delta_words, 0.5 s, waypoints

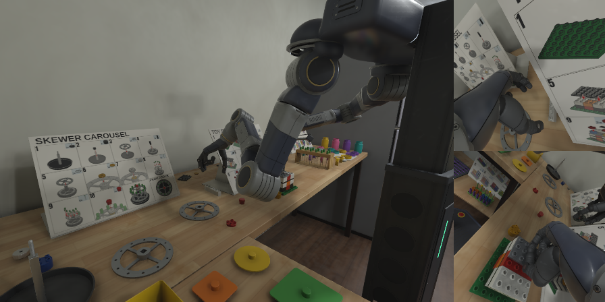R 238 301 908, -2 100 -1, -68 -1 -74, 0, tips 17 37 102, 20 49 103, 6 44 66, -10 41 59, -21 40 53. L -48 261 843, 0 100 0, 96 0 -27, 71, tips 15 -4 124, 24 -89 125, 7 -90 125, -10 -40 66, -21 -39 60. Base. Camera 373, 1 21 98, 100 -2 0

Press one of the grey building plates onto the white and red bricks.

R up 7 away 1 tipaway 0t501497504i498510504m500499504r500500503l500499503 L left 2 down 1 away 1 tipaway 0 open 1t500500500i500500500m500499500r500500500l500500500 B500500500
